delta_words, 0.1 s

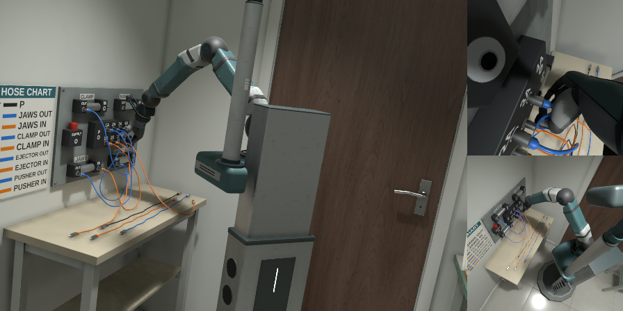R -417 365 1930, -63 72 -29, 31 58 76, 5, tips 17 32 106, 18 63 108, 7 42 73. Base. Camera 602, 3 18 98, 99 -15 0

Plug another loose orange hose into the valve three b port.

R down 1 away 1 tipaway 0 open 4t500498501i500501500m500501501
